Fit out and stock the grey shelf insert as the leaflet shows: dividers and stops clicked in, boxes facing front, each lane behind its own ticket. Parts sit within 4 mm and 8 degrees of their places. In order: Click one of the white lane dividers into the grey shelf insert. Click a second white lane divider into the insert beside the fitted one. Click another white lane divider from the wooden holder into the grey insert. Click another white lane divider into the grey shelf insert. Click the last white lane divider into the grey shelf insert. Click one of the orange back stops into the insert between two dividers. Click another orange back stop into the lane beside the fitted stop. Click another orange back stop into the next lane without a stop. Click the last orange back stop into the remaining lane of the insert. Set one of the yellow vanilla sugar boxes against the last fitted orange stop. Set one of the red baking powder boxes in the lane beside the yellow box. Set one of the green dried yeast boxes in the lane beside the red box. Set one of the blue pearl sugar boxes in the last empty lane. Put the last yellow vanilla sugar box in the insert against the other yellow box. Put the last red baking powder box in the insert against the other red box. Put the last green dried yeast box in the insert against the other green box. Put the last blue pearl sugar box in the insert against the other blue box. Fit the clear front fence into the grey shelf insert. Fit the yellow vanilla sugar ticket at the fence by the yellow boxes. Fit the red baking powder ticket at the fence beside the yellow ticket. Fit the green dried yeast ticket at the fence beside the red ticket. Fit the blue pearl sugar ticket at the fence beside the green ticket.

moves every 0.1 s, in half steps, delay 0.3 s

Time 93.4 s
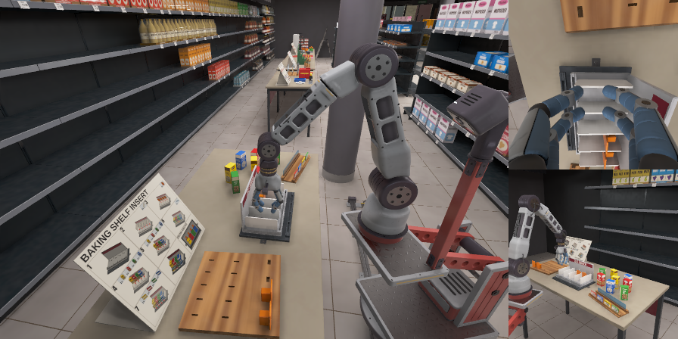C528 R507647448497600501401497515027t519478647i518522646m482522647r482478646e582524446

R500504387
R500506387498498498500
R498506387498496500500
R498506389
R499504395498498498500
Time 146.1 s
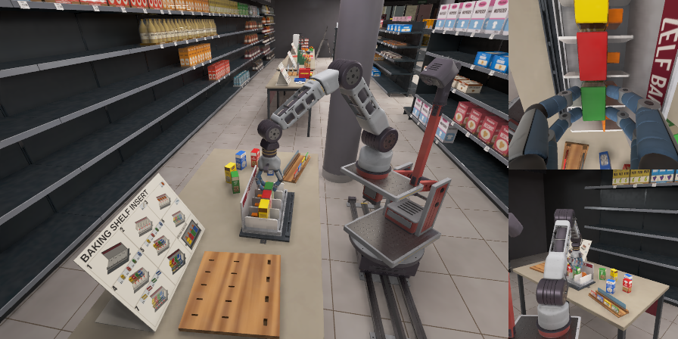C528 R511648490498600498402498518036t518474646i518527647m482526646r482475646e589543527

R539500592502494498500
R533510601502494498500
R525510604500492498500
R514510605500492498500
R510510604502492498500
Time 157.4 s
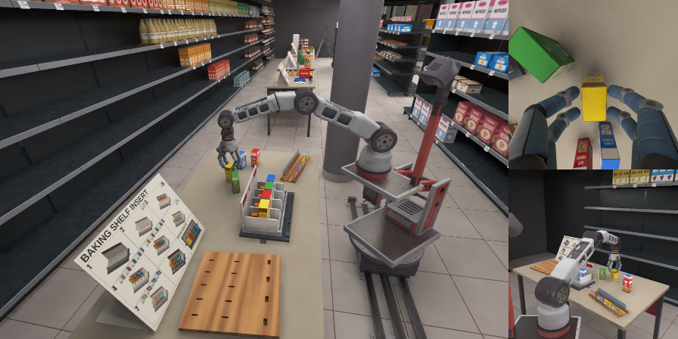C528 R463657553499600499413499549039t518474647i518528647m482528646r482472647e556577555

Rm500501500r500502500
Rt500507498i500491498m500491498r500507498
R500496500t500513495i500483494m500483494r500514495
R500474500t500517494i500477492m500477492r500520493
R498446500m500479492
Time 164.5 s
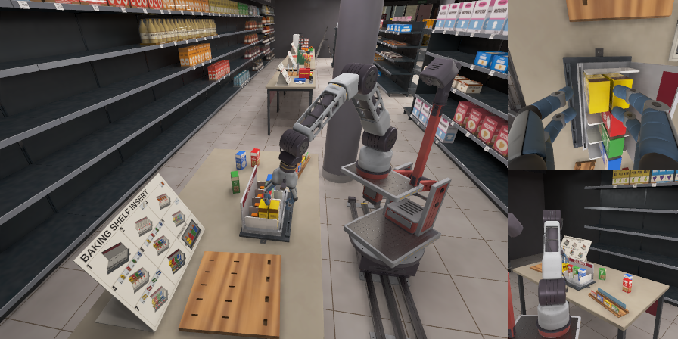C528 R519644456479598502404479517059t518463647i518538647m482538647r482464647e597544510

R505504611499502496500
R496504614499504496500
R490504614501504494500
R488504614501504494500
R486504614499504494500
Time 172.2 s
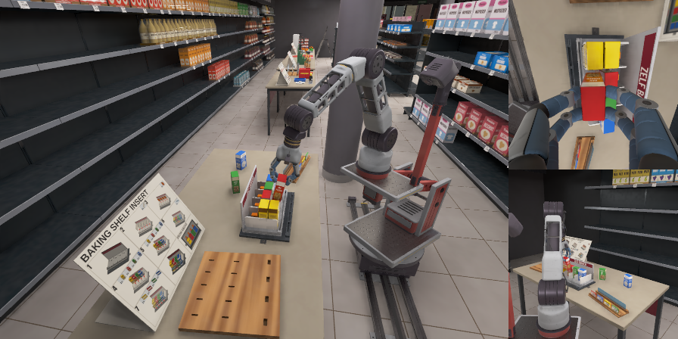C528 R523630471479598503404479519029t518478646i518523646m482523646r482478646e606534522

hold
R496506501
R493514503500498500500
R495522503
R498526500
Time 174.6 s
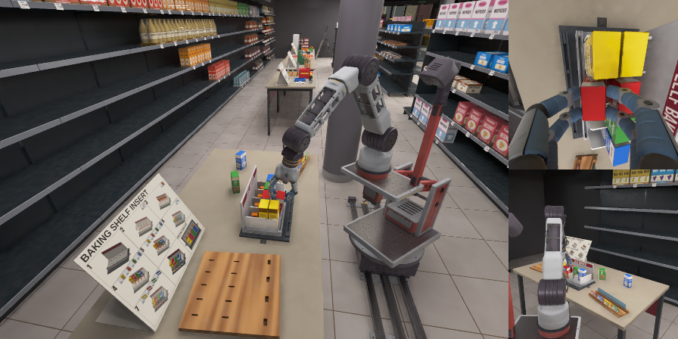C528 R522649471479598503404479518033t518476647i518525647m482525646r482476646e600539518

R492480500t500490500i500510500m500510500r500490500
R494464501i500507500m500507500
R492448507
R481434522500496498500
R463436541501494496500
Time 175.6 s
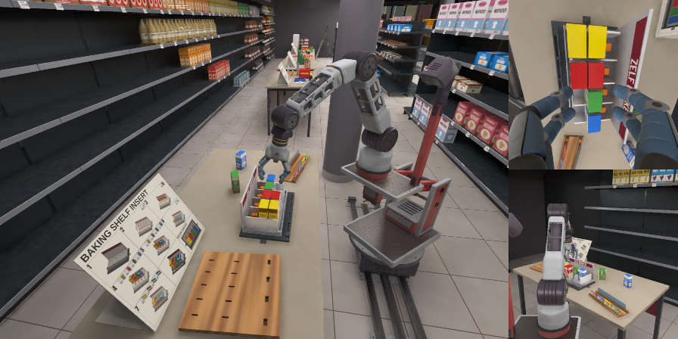C528 R512631482482598502402482512058t518463647i518537646m482537646r482463646e600536525

R425504584502484492500
R425504584502486492500
R425504584500486492500
R425506582500484492500
R427508583500486492500
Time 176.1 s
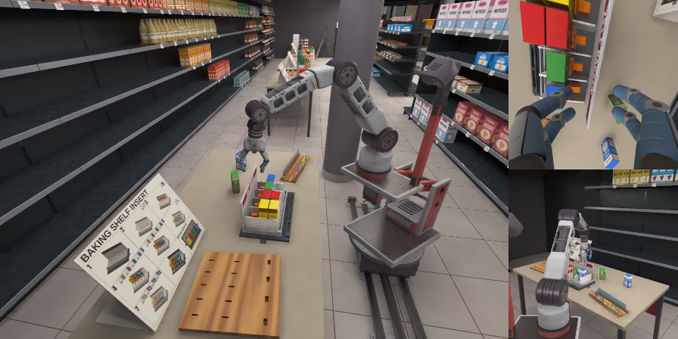C528 R492632504490600501400490498058t518463647i518537646m482537646r482463646e586544532

R433518576502488492500
R443530565501490494500
R460546543499492496500
R476558526498494498500
R490558510
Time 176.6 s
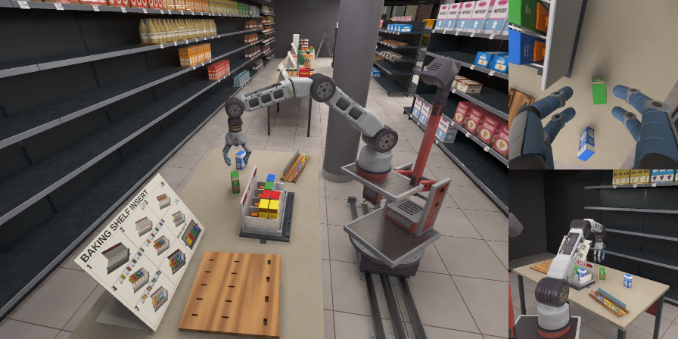C528 R474635525498600500401498486058t518463647i518537646m482537646r482463646e568559540

R497548503
R500526500
R500510500
hold
hold
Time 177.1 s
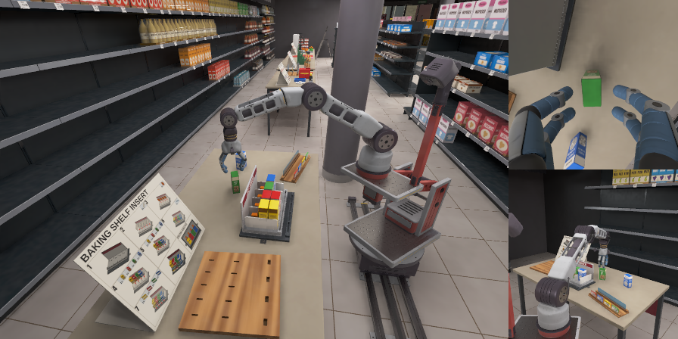C528 R469648530500600500402500482058t518463647i518537646m482537646r482463646e561569543

R504520499t500502500i500498500m500498500r500501500
R507538497500498502500t500505500i500495500m500495500r500505500
R505542497
R502530498t500505500i500495500m500495500r500505500
Rt500505500i500495500m500495500r500505500
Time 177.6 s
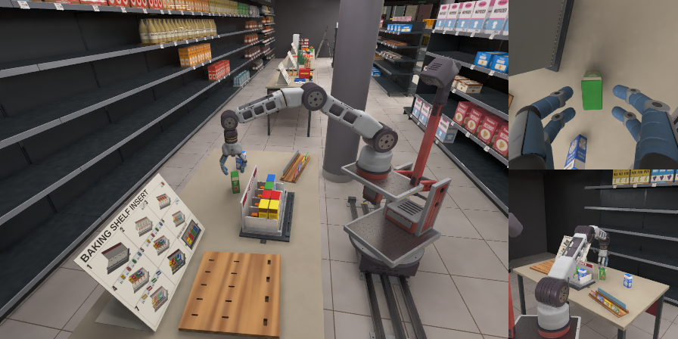C528 R470652530500600500402500482057t518464647i518537646m482537646r482463646e561569543

Rt500505500i500495500m500495500
Rt500505500i500495500m500495500r500504500
Rt500505500i500495500m500495500r500504500
Rt500505500i500495500m500495500r500504500
Rt500505500i500495500m500496500r500504500
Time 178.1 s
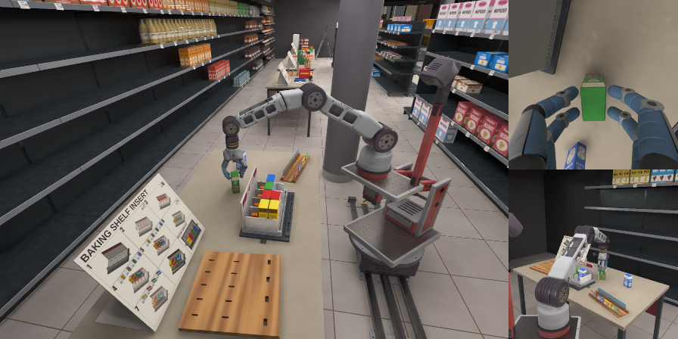C528 R470657530499600499402499481041t518472647i518529647m482529646r482471646e561569543

Rt500502500i500495500m500495500r500504500
Rt501500500i500501500m500501500r500504500
Rt500502499i500498499m500499500r500501500
R500496500t500508498i500491497m500492498r500507498
R500474500t500513496i500482494m500483494r500514495
R500446500t500515494i500478492m500478492r500520493
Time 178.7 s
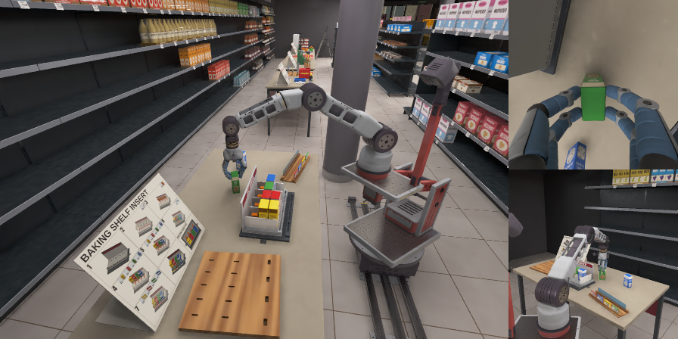C528 R470657530499600499402499481033t519476647i518525647m482525647r482476647e561569543

R500420500t500515495i500479493m500480493
R500402498
R505390495500502500500t500514495r500518494
R508390493500504502500
R512388490501508504500
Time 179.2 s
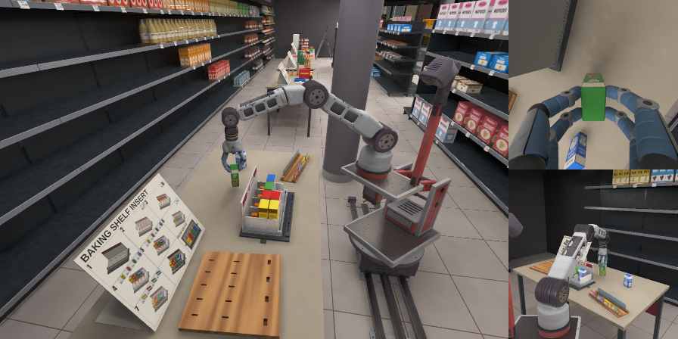C528 R470644530499600499402499481029t518478646i518523646m482523646r482477646e562566543

R522394484501510504500
R544414466501512506500
R564440450501514506500
R580462440500514508500
R587478437500514508500
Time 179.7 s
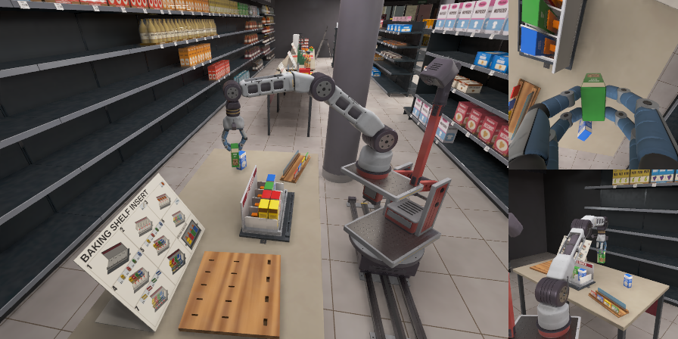C528 R474615527496600500401496487029t518478646i518523646m482523646r482477646e569558542

R592480434500514508500
R590482431501514506500
R590480433499514506500
R588482433498514508500
R588482433498512508500
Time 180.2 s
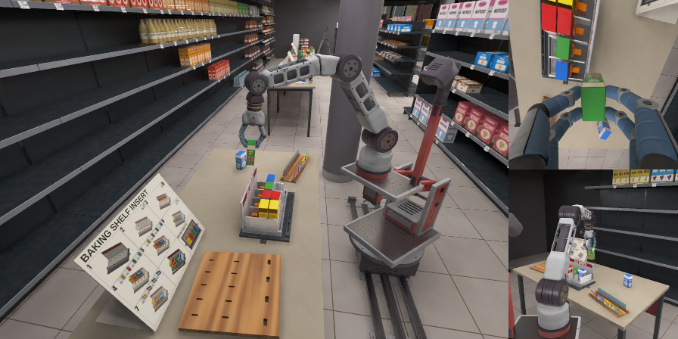C528 R496607510488599501401488500029t518478646i518523646m482523646r482477646e591539538

R588488435499512506500
R575520445499512506500
R559558455499510506500
R536584473499508504500
R521590486499506504500
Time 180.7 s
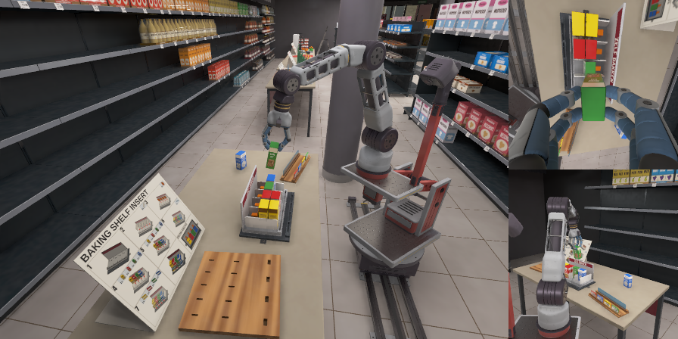C528 R519604493482598502403482513029t518478646i518523646m482523646r482477646e611528535

R510586494
R505574497
R502560500
R500548500
R500526500
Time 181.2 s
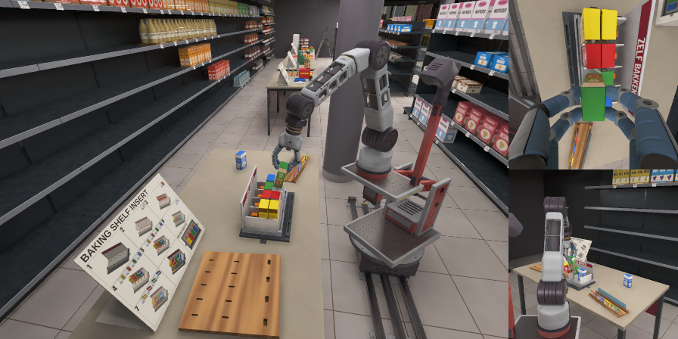C528 R526625488478598503404478518029t518478646i518523646m482523646r482477646e614528532

R500510500
hold
R500500500
hold
R498506502498498498500
R494512501
R494522501498498498500
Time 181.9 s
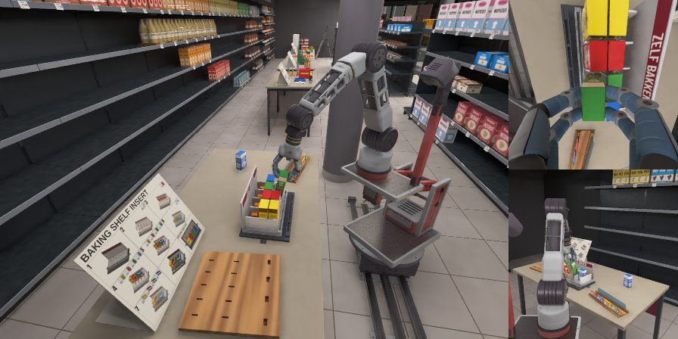C528 R526634487479598503404478518029t518478646i518523646m482523646r482477646e611529530

R498528500
R500536500
R498542500
R498542500
R500536500
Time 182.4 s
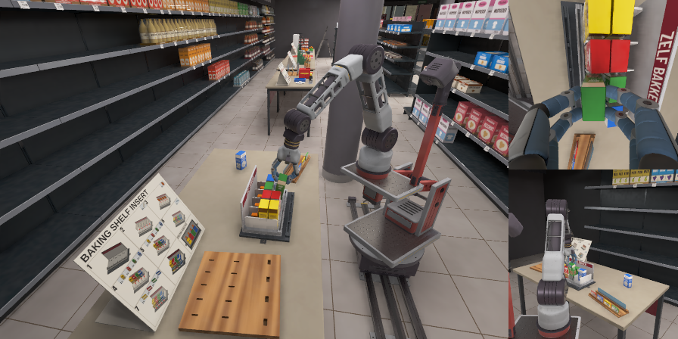C528 R526639488480598501403480517029t518478646i518523646m482523646r482477646e608531530

R500526500
R500518500
R500510500
hold
R500502500
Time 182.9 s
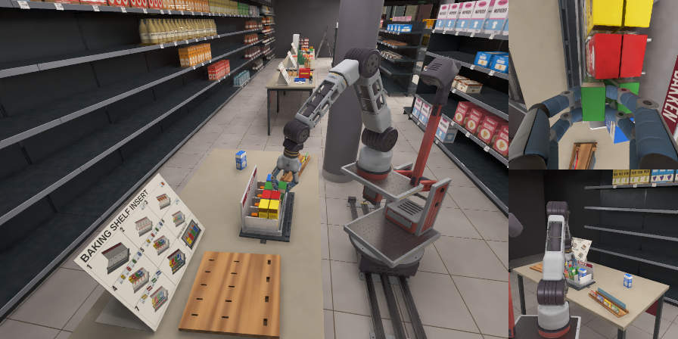C528 R525648487480598501403480517029t518478646i518523646m482523646r482477646e604533527

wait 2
Rt500507498i500490497m500490497r500510497
R500500500t500499500i500499500m500499500r500501500
Ri500501500m500501500r500499500
hold
R500500500t500500499i500501500m500501500r500499500
R500496500t500499500
R498492500t500495500i500504500m500504500r500495500
R496488501t500490500i500508500m500508500r500492500
R494484501t500488500i500511500m500511500r500489500
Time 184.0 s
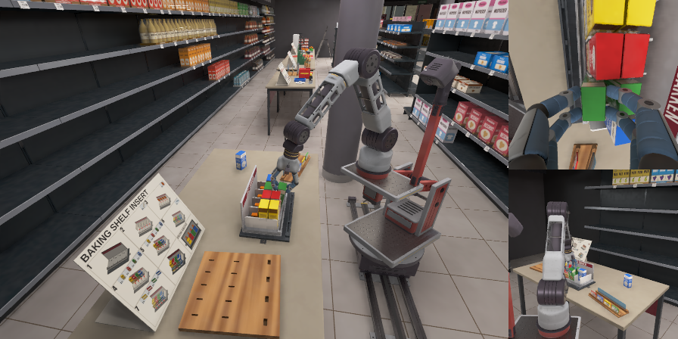C528 R525649487480598501403480517033t518476646i518526646m482525646r482475646e604534527

R493480503m500509500r500491500
R497470512
R500464529500502500500
R502472560498504498500
R500490588499506496500
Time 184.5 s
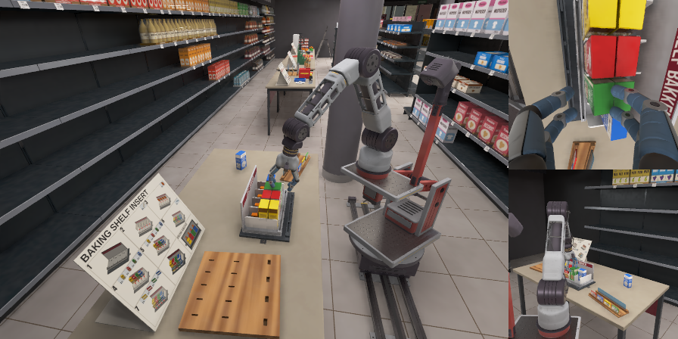C528 R524646487480598501403480517053t518465646i518534646m482534646r482467646e604533528

R488500602499508496500
R475506605499510496500
R465506605499510494500
R461506604499510494500
R458506601499510494500
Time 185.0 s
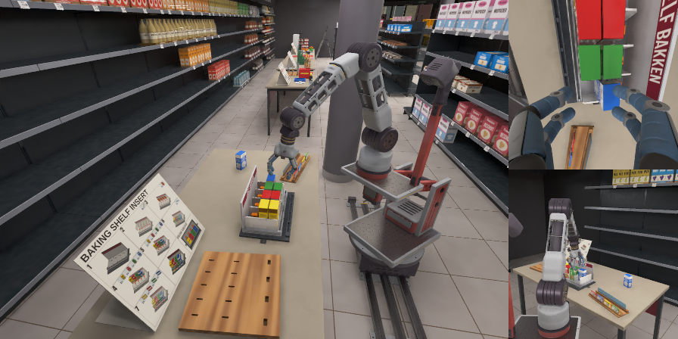C528 R523640505482598501404482521058t518463646i518537646m482537646r482463646e608529537

R456506601499510494500
R452508600499512494500
R452508600499512496500
R450508600499512496500
R450506598499510494500
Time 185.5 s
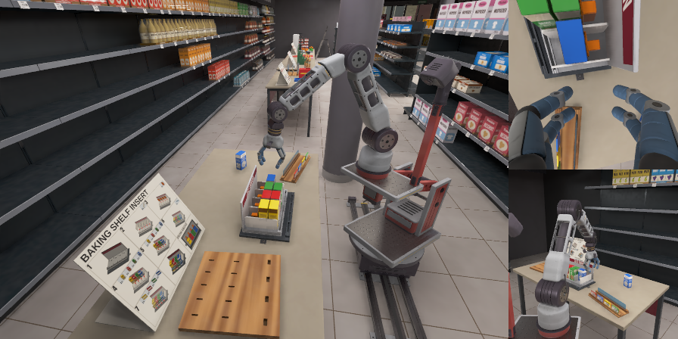C528 R513642532488599501405488530058t518463646i518537646m482537646r482463646e600532546

R448506597499510494500
R446506597499512494500
R443508596501512494500
R441508592501510496500
R441506584501508496500
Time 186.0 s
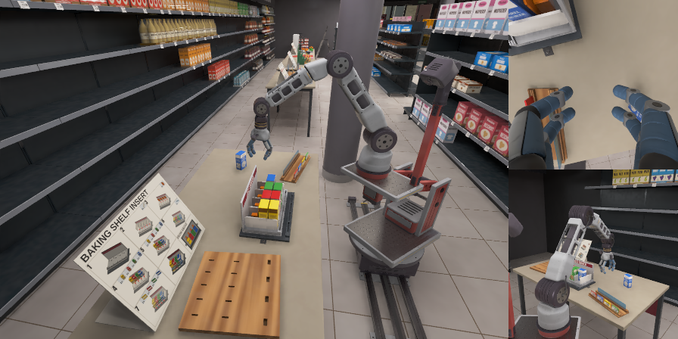C528 R501644556493600500408494539058t518463646i518537646m482537646r482463646e588539557

R439506573501508496500
R440508559500506498500
R443508545500506498500
R454514533
R464520523500502498500
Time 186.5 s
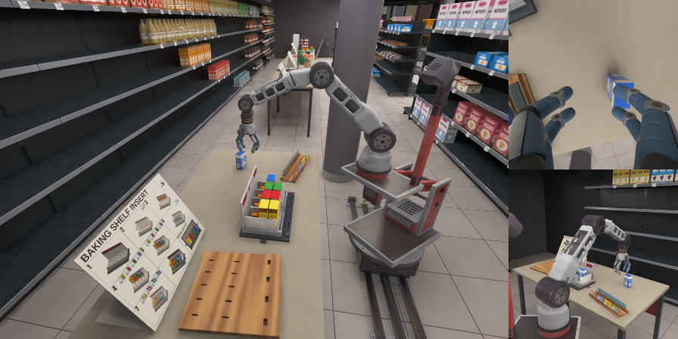C528 R484645582499600500412499548058t518463646i518537646m482537646r482463646e573553568

R481512512500502500500
hold
hold
hold
R502520498t500502500i500498500m500498500r500501500
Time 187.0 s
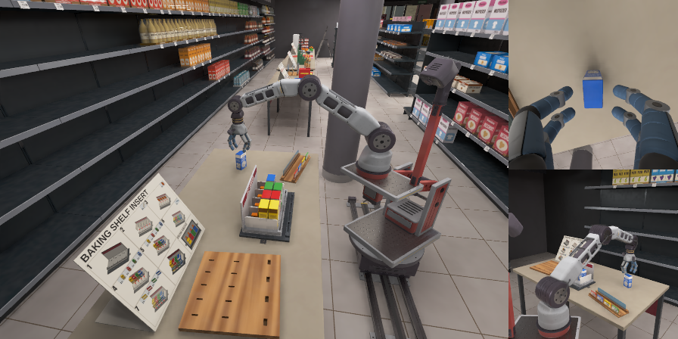C528 R474649590501600500414501551058t518463646i518537646m482537646r482463646e564566573

R503538497500498502500t500505500i500495500m500495500r500505500
R501542496
R500530498t500505500i500495500m500495500r500505500
R500516500t500505500i500495500m500495500r500505500
Rt500505500i500495500m500495500
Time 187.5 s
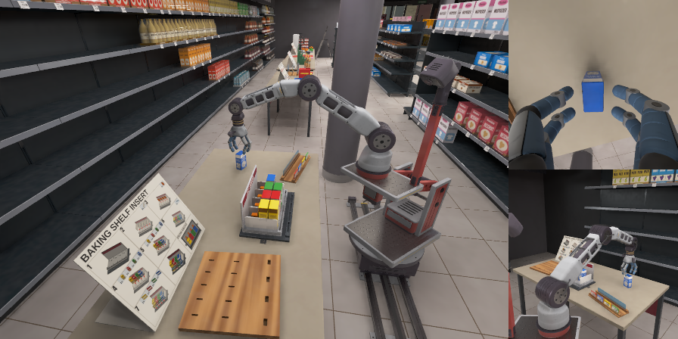C528 R474653589500600500414500550055t518465646i518536646m482536646r482464646e564566572

Rt500505500i500495500m500495500r500504500
Rt500505500i500495500m500495500r500504500
Rt500505500i500495500m500495500r500504500
Rt500505500i500495500m500495500r500504500
Rt500502500i500495500m500495500r500504500
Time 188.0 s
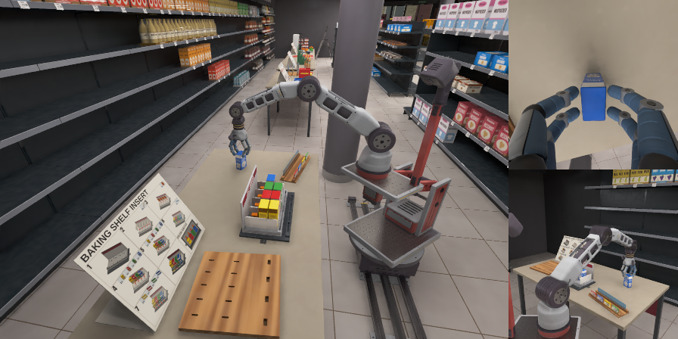C528 R474656589499600500413499550041t518472646i518529646m482529646r482470646e563567573

Rt500499500i500501500m500501500r500504500
Rt500501500i500499500m500499500r500500501
R500496500t500507498i500491497m500492497r500507498
R500476500t500513496i500483495m500483495r500515495
R505452497t500516494i500478492m500479492r500521492
R519430490500498502500t500515495m500480493r500519493
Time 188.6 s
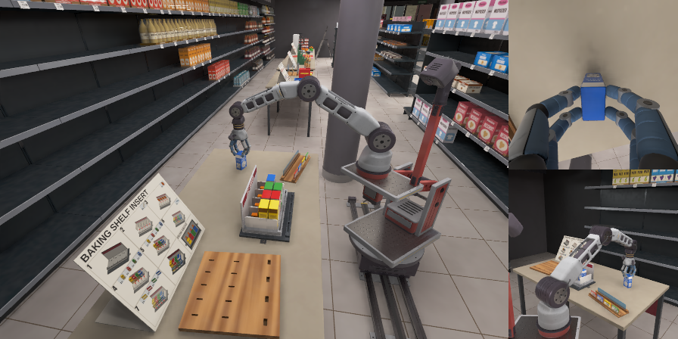C528 R474656589499600500413499550034t518475647i518525647m482525647r482475647e563567573

R537422479500496502500i500480493
R559432466501494504500
R574450452501492504500
R579460437501492504500
R572464430501492504500
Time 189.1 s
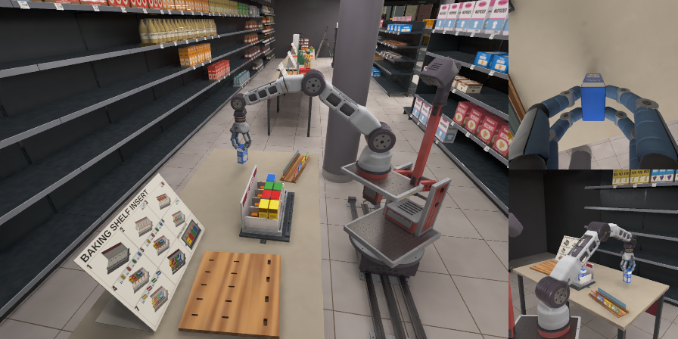C528 R478643587498600500413499549029t518478646i518523646m482523646r482477646e569558571

R566464422501490504500
R564464420501490504500
R561464417501490504500
R559464416501490504500
R557466416501490504500
